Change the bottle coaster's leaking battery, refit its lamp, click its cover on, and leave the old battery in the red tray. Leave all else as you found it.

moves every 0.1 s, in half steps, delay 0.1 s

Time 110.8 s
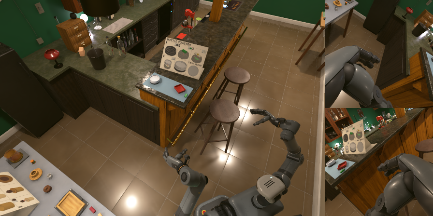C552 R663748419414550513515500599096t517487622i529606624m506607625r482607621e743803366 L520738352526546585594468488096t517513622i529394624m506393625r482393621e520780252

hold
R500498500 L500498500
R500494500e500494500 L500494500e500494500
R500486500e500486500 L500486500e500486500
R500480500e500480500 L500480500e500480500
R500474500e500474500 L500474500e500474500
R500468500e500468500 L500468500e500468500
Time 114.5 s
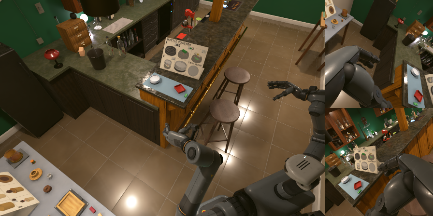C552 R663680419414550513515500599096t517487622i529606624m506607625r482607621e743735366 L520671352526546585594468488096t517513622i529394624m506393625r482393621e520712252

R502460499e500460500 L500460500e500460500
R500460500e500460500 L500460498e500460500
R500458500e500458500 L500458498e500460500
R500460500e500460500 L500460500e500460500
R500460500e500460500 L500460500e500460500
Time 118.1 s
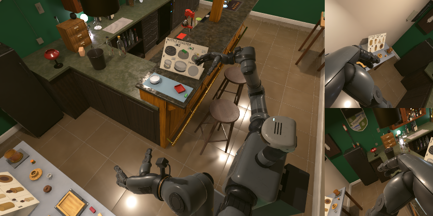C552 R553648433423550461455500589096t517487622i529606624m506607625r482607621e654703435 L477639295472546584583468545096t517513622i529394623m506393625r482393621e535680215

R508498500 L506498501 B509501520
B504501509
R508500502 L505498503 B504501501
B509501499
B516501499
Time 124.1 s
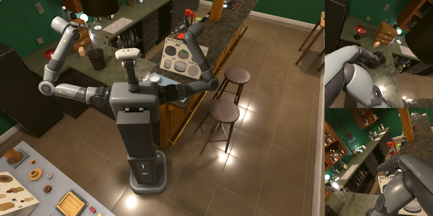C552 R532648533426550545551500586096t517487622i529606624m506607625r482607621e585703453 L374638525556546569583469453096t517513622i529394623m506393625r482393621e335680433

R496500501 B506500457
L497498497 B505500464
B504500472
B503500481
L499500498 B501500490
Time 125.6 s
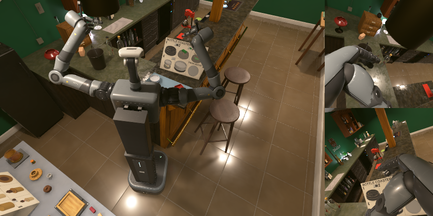C552 R547648525432550554562500578096t517487622i529606624m506607625r482607621e590703439 L389638538565546561576468443096t517513622i529394623m506393625r482393621e339680451

Lm500512501r501507501
Lm500543489r503532498
Li500501500m500558465r505561475
Lm500544456r504556450
Lm500520466r502532454
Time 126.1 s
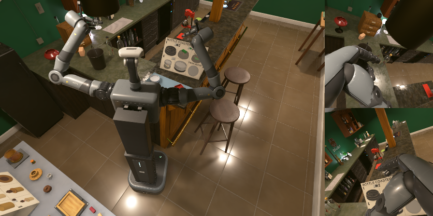C552 R547648525432550554562500578096t517487622i529606623m506607625r482607621e590703439 L389638538565546561576468443073t517513622i529395624m506451593r487453597e339680451

Lr500507474
Lm500502493r500502492
Lm500501495r500500495
Lr500499496
L503504503500502500500
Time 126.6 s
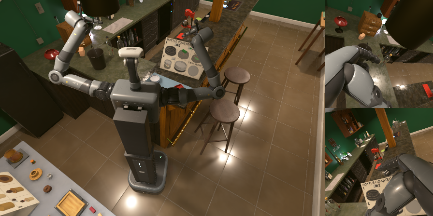C552 R546648525432550554562500578096t517487622i529606624m506607625r482607621e590703439 L389638538565546561576468443071t517513622i529395624m506456575r487461568e339680451

L508510510500506502500
L514518518500510502500
L521528526500514502500
L527536531498518501500
L532544537498522501500e498514510
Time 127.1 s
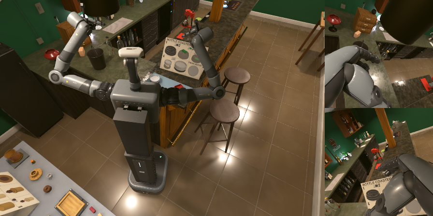C552 R546648525432550554562500578096t517487622i529606624m506607625r482607621e590703439 L393643542569547555571469437071t517513622i529395624m506456575r487460567e339680451

L538552540500526502500e497516512
L545560542500528500500e498516510
L549572543500530498500e498518510
L554578540503534497500e497522512
L559582537503536495500e497522512
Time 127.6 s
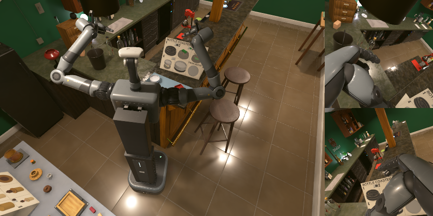C552 R546648525432550554562500578096t517487622i529606624m506607625r482607621e590703439 L405659552581548535553469421071t517513622i529395624m506456575r487460567e339683454

L562588534504534491500e499522514
L565592528505534489500e499522514
L565596522508534485500e499526514
L564596516508532483500e500526516
L564596509509528480500e500528516
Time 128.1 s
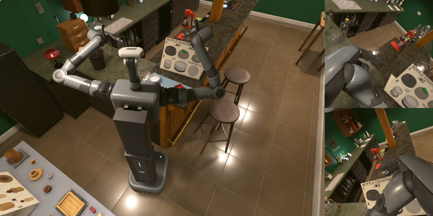C552 R547648525432550554562500578096t517487622i529606623m506607625r482607621e590703439 L423684559592538509522470407071t517513622i529395624m506456575r487460567e339689458

L561594504511524478500e500530516
L558596498512518476500e502528517
L553594492510514476500e503522515
L548590487510508478500e503518513
L541586485510504478500e504518515
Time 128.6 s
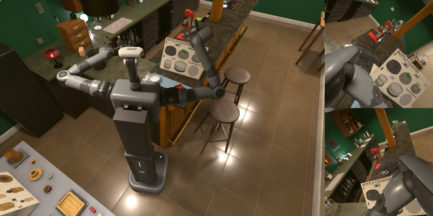C552 R546648525432550554562500578096t517487622i529606624m506607625r482607621e590703439 L440710558598517494498478402071t517513622i529395624m506456575r487460567e339697463

L536586480509500480500e504518515
L528582478509494482500
L523580475506492485500
L518572476505490489500
L512570474504488491500
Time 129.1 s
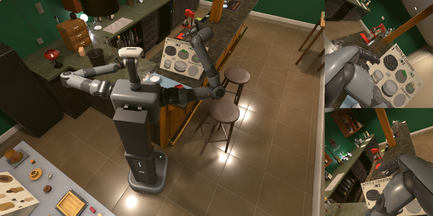C552 R546648525432550554562500578096t517487622i529606623m506607625r482607621e590703439 L447730553600503498499485401071t517513622i529395624m506456575r487460567e340701466

L509566473503486495500e504516509
L504562474503486497500e502510509
L502554476502486499500e505508512
L499548477500488500500e502508507
L496540481500490502500e503506505
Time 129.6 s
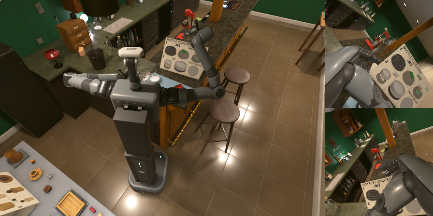C552 R546648525432550554562500578096t517487622i529606623m506607625r482607621e590703439 L449747546599499512512488401071t517513622i529395624m506456575r487460567e342705470

L498532483500492502500e504504507
L497526485500492500500e502502507
L498518489e501506502
L499508494500498502500
hold
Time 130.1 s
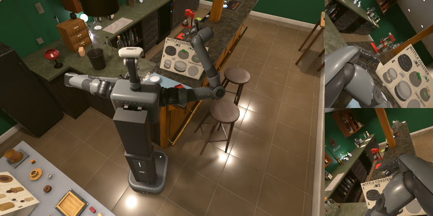C552 R547648525432550554562500578096t517487622i529606624m506607625r482607621e590703439 L448753542598500518518488402071t517513622i529395624m506456575r487460567e342706471

L500500500
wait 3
Rr500498500
Rr502475501
Rr505446485
Rr504441460
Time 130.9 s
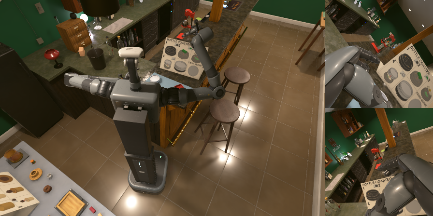C552 R546648525432550554562500578096t517487622i529606623m506607625r483591622e590703439 L448753542598500518518488402071t517513622i529395624m506456575r487460567e342706471

Rr502462447
Rr501486465
hold
Rr500500495
hold
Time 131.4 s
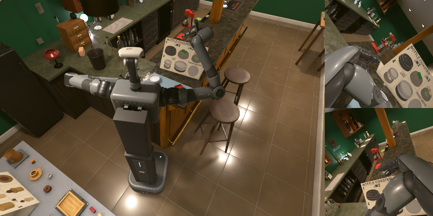C552 R546648525432550554562500578096t517487622i529606624m506607625r487540570e590703439 L448753542598500518518488402071t517513622i529395624m506456575r487460567e342706471

R497504503500498498500
R493512513499494496500r500500499
R486526523497490489500
R477538534496484485500e495504519
R467552543496478481500e494514525
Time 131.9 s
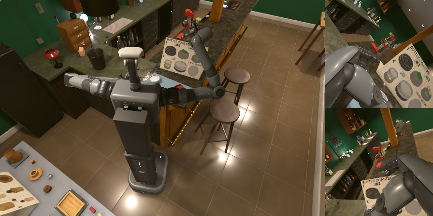C552 R544653530432556548556497583096t517487622i529606623m506607625r487540567e589703441 L448753542598500518518488402071t517513622i529395624m506456575r487460567e342705471

R459564550496472474500e493514527
R450578554497468470500e490510533
R441590556497462468500e490512533
R431602555498458467500e487514538
R424612551498454465500e484512541
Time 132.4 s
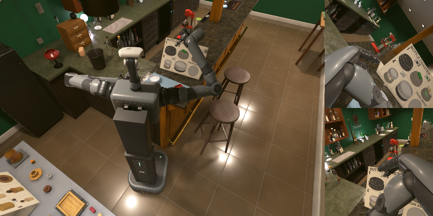C552 R531673542438573527529489595096t517487622i529606623m506607625r487540567e587706448 L448753542598500518518488402071t517513622i529395624m506456575r487460567e342706471

R419618546501450461500e481512543
R415626537503446462500e482510539
R413630528505444462500e480510540
R416630517507444465500e481508537
R420628507508444467500e479506536
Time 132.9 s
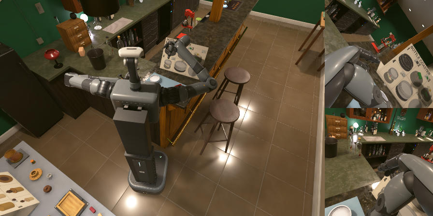C552 R510707552461592503476487596096t517487622i529606623m506607625r487540567e582708459 L448753543598500518518488402071t517513622i529395624m506456575r487460567e342706471

R428624499508446467500e479504534
R436618493510450469500e480504530
R445608489509454473500e481502528
R454596485507458479500e484498523
R465582483507462481500e485498521
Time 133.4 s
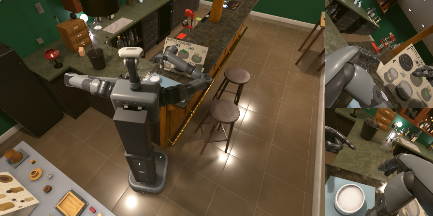C552 R492742550490599498429495570096t517487622i529606623m506607625r487540567e576709470 L448753543598500518518488402071t517513622i529395624m506456575r487460567e342705471

R475566484506470485500e488500516
R482550488505478489500e491498512
R490532491502484492500
R497514497
R499506498500498500500
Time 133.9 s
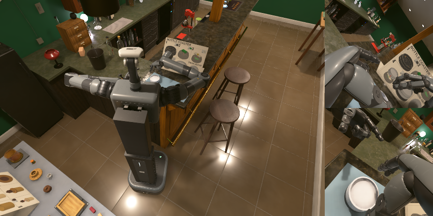C552 R488754547500600500417500555096t517487622i529606623m506607625r487540567e573709473 L448753542598500518518488402071t517513622i529395624m506456575r487460567e342706471

hold
hold
R502498500
R498508501
R490532506
R484552508
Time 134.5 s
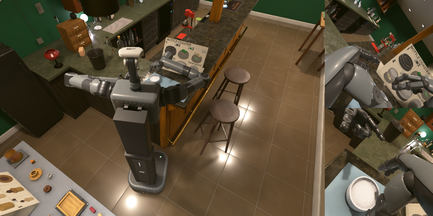C552 R488755547500600500417500555096t517487622i529606623m506607625r487540567e573711473 L448753542598500518518488402071t517513622i529395624m506456575r487460567e342706471

R481560510
R486556507
R493542504
R498528501
R500524500
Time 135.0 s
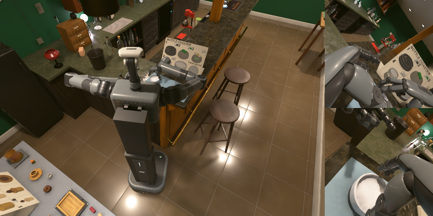C552 R484768549500600500417500555096t517487622i529606623m506607625r487540567e570717475 L448753543598500518518488402071t517513622i529395624m506456575r487460567e342706471

R500520498
hold
R500502500
hold
hold
